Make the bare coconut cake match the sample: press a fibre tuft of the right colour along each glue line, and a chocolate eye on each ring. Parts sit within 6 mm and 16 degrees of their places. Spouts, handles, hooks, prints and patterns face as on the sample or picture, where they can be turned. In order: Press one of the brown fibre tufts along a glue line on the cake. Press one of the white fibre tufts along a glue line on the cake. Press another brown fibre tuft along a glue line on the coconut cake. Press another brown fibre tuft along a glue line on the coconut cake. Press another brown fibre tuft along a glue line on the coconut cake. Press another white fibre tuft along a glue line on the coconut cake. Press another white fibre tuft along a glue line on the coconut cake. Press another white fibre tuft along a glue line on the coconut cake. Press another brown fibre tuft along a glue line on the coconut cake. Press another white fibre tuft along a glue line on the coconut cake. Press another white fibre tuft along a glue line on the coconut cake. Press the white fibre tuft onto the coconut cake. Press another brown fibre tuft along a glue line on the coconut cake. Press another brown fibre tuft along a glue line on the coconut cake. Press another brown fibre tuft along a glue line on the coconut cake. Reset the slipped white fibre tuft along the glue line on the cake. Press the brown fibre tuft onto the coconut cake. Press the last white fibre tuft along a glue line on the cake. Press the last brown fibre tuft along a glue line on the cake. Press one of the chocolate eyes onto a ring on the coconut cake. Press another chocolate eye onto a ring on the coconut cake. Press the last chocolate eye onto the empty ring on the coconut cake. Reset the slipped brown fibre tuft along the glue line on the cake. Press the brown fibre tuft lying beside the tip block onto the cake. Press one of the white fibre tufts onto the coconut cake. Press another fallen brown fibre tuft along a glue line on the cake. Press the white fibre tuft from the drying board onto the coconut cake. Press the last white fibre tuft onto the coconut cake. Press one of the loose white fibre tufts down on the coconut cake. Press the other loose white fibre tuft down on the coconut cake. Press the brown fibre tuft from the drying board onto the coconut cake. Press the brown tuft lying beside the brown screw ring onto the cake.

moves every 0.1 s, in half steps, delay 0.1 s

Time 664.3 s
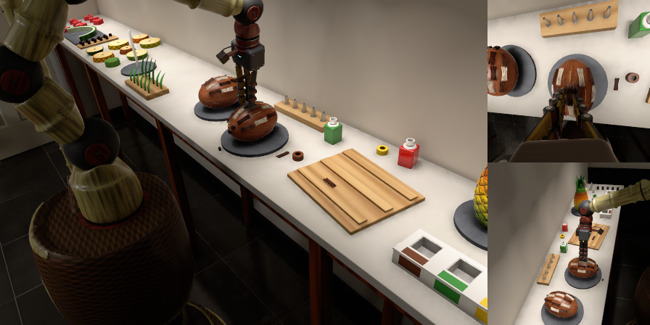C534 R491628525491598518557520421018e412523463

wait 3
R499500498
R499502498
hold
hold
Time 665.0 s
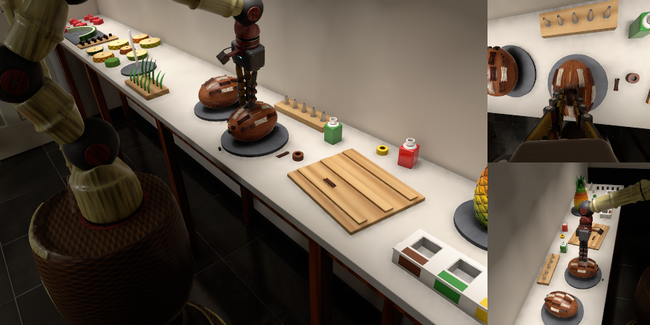C534 R491628525492598519558520421018e412523463

R499496498
R499490496
R500482494
R503476490501500498492
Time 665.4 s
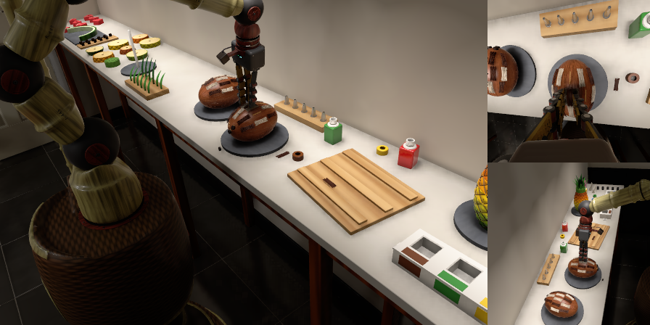C534 R491627525491598518557520421018e412523462

R509474480501494498500
R519474466499486498500
R534486451499478498500
R545498439497474497500
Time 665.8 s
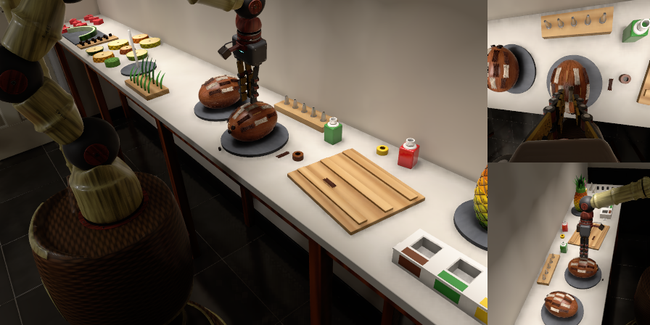C534 R494622520492598518563519425014e412522461

R546508434497470495500
R546512435498466493500
R543514437496464493500
R542514441495464495500
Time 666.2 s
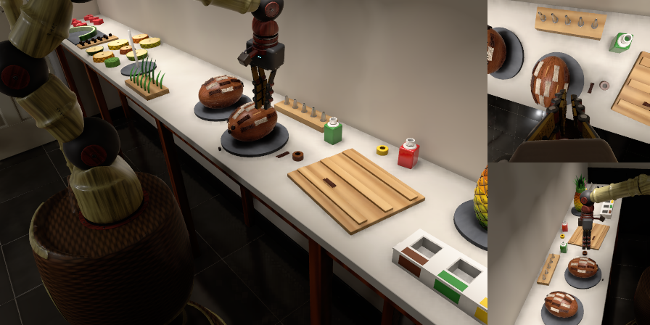C534 R503624508491598515578516439010e417523461

R539514444495464495500
R537518446496464493500
R536518448498466493500
R536516448498466493500
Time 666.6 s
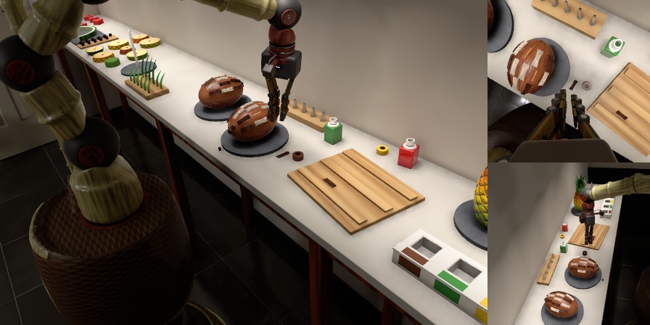C534 R512628496491599510592512462010e423524461

R536518448496464493500
R536518448496464493500
R538520450495466495500
R536522449497466495500
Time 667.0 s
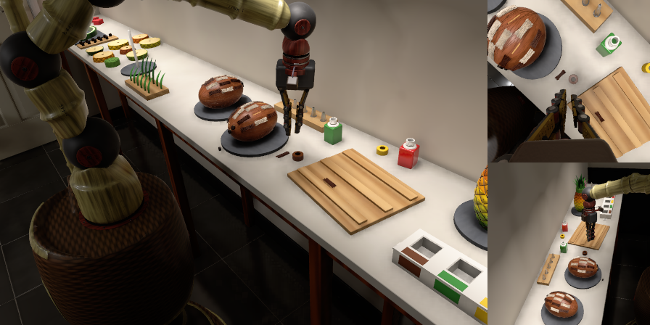C534 R520633485493600507599508488010e429526460

R537522446498464493500
R537522444496464493500
R539528444496466493500
R542532443498466493500
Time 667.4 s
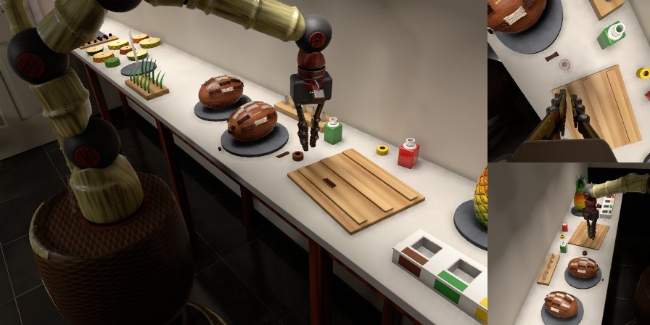C534 R529638473495600503599504515010e436529459

R539536444498468493500
R536536448497472495500
R526532463497480495500
R514526479497488495500
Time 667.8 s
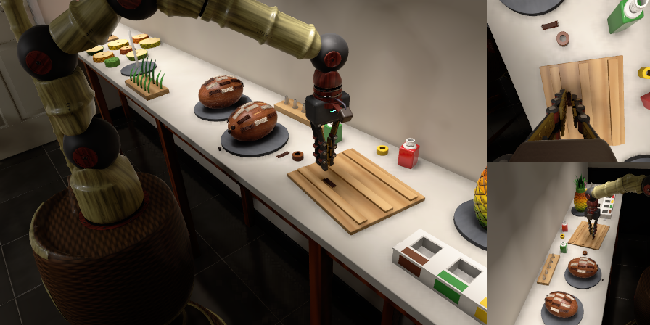C534 R539648460498600501592501540010e445534456

R504514491499494498500
R499506498499496498500
hold
R498498501
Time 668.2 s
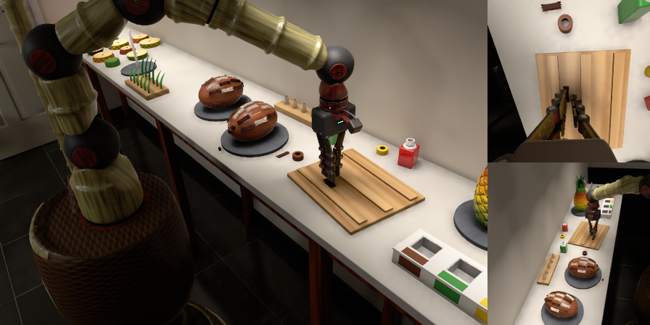C534 R540651458500600500590500545010e446535455

hold
hold
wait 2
R496496501
R495496503
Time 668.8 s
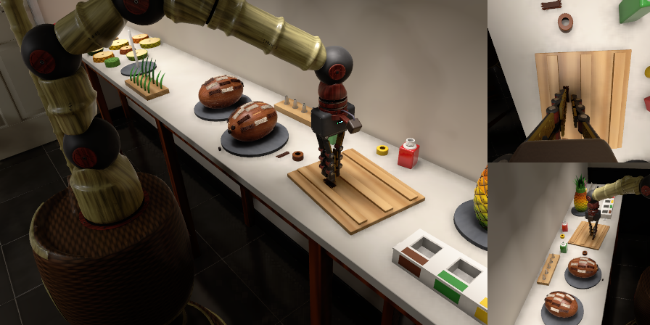C534 R540651458500600500590500544010e446535455

hold
hold
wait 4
R498504499500500500503
R498510499500500500503
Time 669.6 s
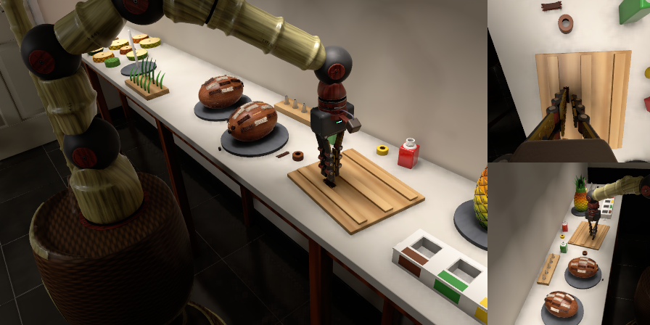C534 R540651458500600500590500544010e446535456

R498510499500500500503
R498506501500500500503
R498504501500500500496
R498502499
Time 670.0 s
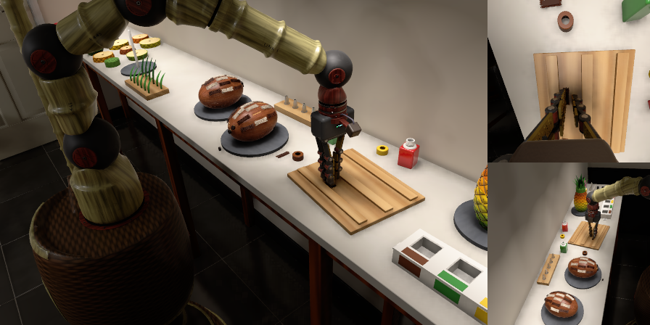C534 R540654458500600500590500544013e447536456

R498502499
R498502499
R498502501
R498500501
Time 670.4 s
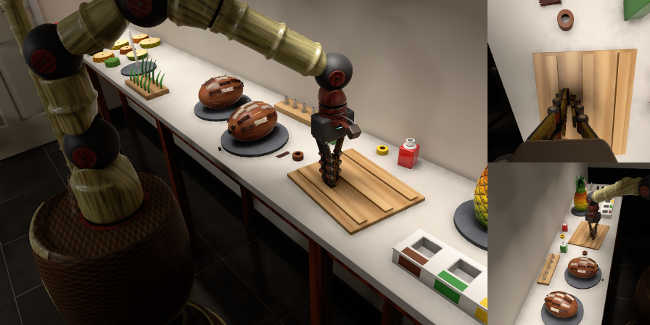C534 R540655458500600500590500544007e447536456

R499498502
R501498502
R503498503
R503498503
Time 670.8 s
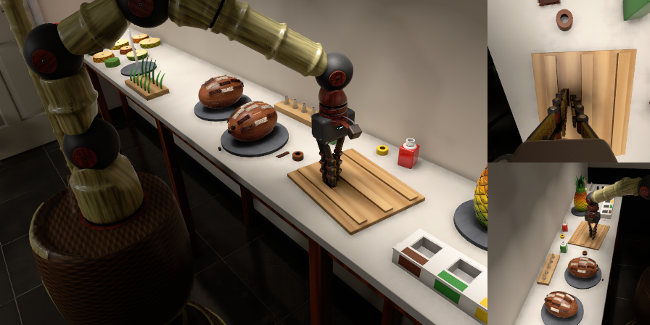C534 R541655459500600500590500544007e448536456

R501498502
R501498502
R501498502
R503498503
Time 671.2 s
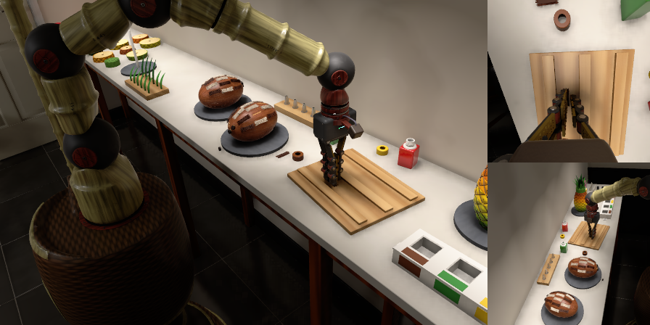C534 R542655459500600500590500544007e449537456

hold
hold
R498492499
R496486499500500500506
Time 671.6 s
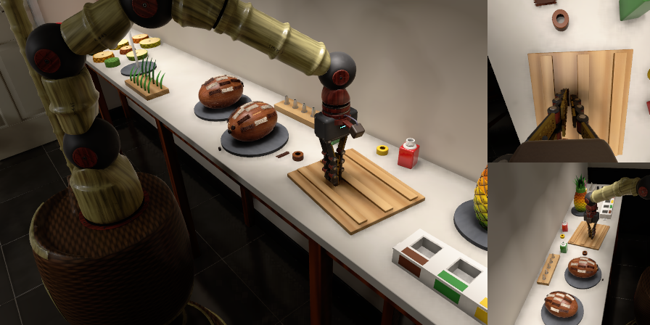C534 R542655459500600500590500544007e449537456

R494480498
R490478497501500498512
R491482496
R491490496
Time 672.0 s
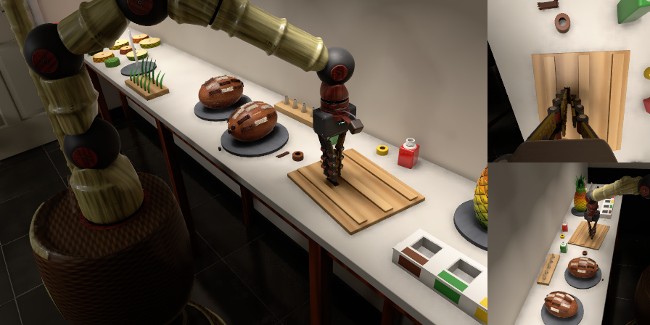C534 R541652459501600500590499544008e447535456

hold
hold
hold
hold
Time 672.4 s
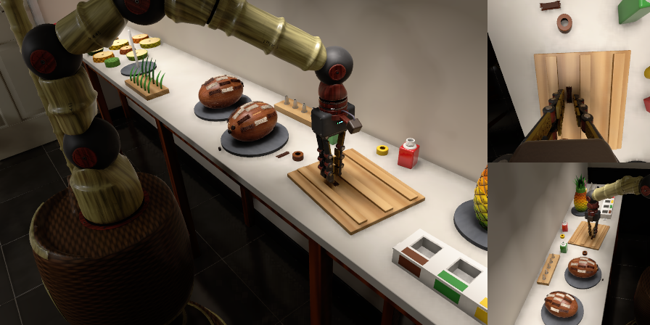C534 R541652458500600500590500544019e446535456

R499504502499502504500
R499512502496502507500
R499516502
R499512502
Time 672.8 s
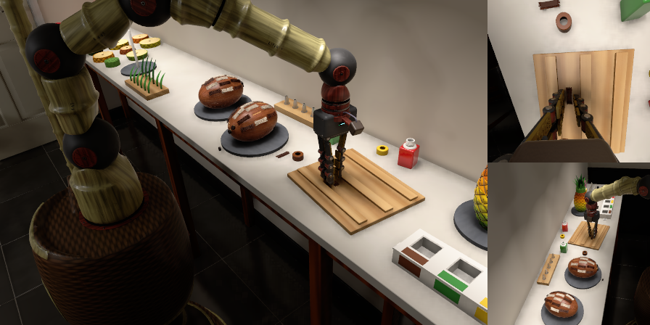C534 R541654459497600498590504543019e450536456

R496508499
R496504499
R498502499
hold
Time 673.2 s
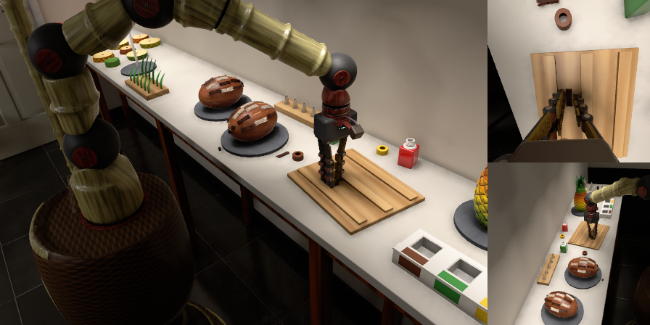C534 R541656459497600499590503544019e450537456

hold
R498496501500500500497
hold
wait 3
R498496499
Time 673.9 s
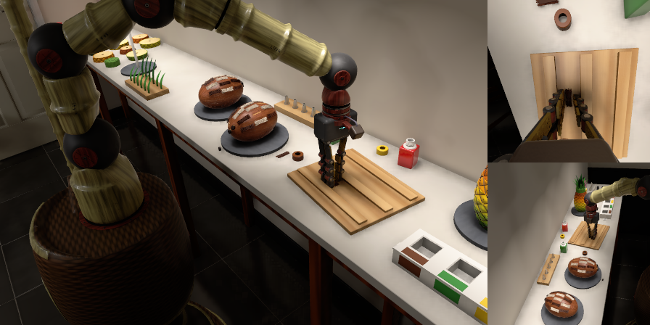C534 R541656459497600499590503544017e450537456

hold
hold
R498496499500500500493
hold
hold
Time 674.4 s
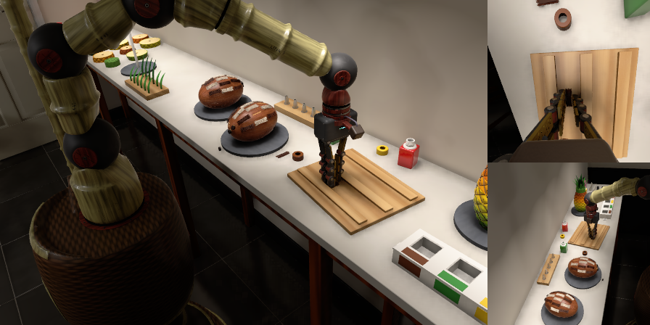C534 R541656459497600499590503544013e450537456

hold
hold
hold
R498488501
R495478503500502500500
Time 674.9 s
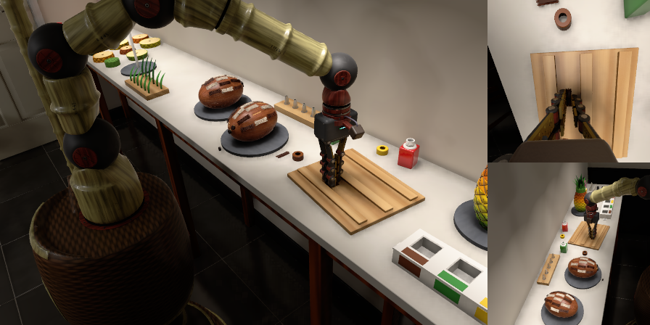C534 R541655459497600499590504544011e450537456

R491464512501508502500
R482456522502516507500
R472454534503524511500
R466458543504530516500
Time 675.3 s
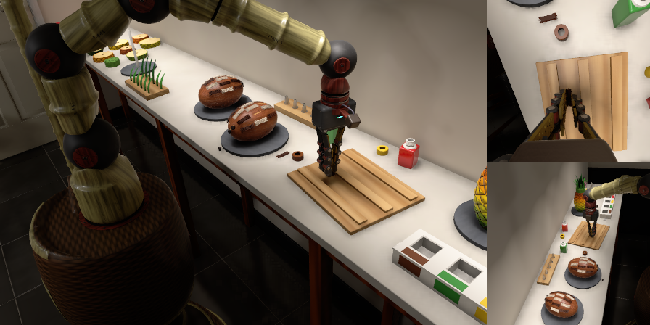C534 R539648462494600500593506536011e448535457

R463464546506532516500
R463468546506532516500
R464470544506534516500
R466474545506534516500
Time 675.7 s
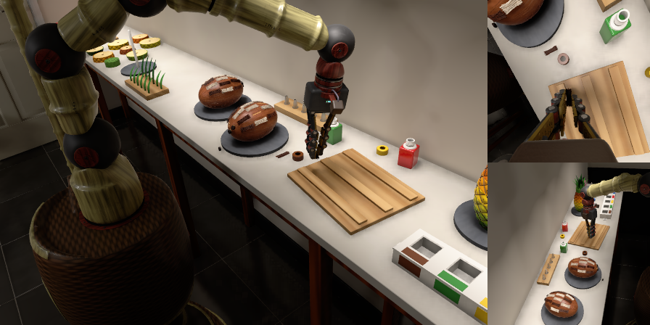C534 R531641472483598506598516513011e446532458

R466476543506534516500
R467478541506534518500
R465480540508534519500
R465480540508534517500
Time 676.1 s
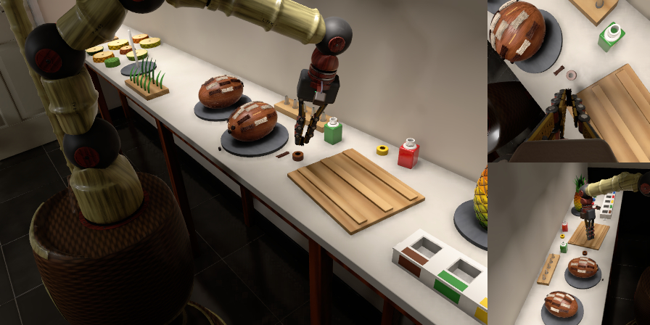C534 R524636481474595516595528489011e445530459

R465480540506534516500
R465480540506534516500
R465482540506534516500
R465482540506532516500
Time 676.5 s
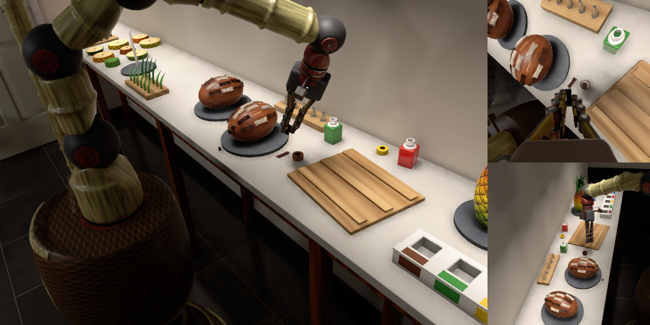C534 R516632492469591529584541464011e442528460

R464484542506532516500
R462484544506534516500
R459486547506534516500
R458486549506532516500
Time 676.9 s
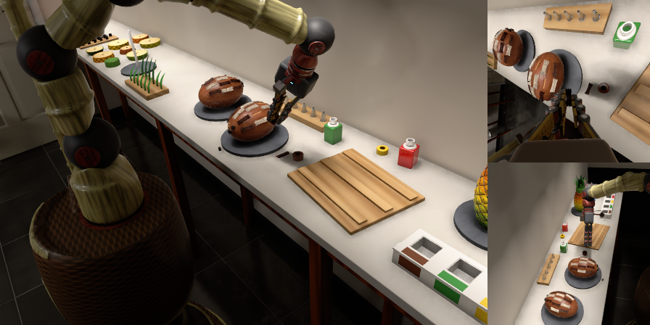C534 R508629502467585540567551446011e437525460

R458492551506530516500
R458496549505528514500
R465502538504520509500
R476508527504514507500
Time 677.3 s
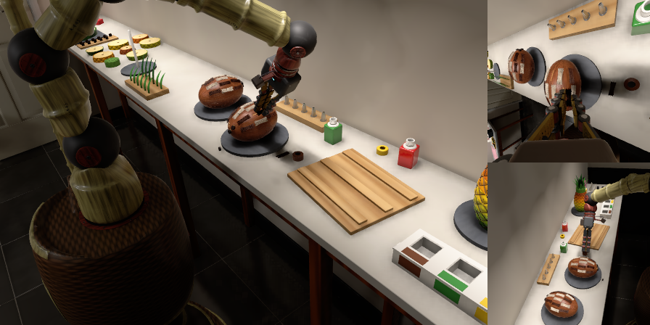C534 R500629512468581549550558436011e431524461

R488508515503508505500
R495504505
hold
hold
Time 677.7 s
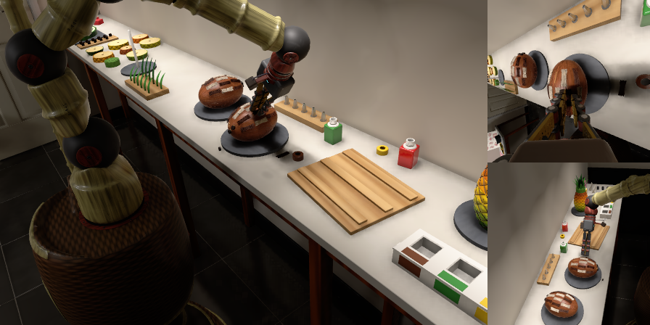C534 R498631514468580551547560435011e431524461

R498498499
R498498499
R499498498
hold
R499498498
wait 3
R495506503500502500500
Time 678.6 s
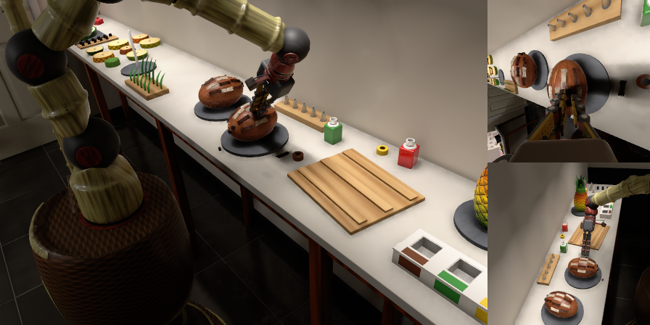C534 R498631514468580551547560435011e431524461

R492512508499504498500
R492512508
R495504505
R498500501
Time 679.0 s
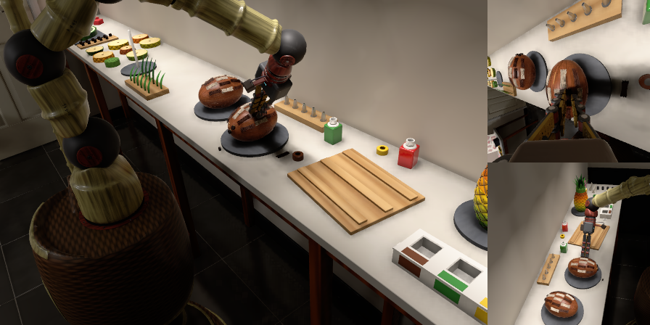C534 R497633516470580551546559434011e430524461

hold
hold
R498498499
hold
hold
hold
R498498499500500500507
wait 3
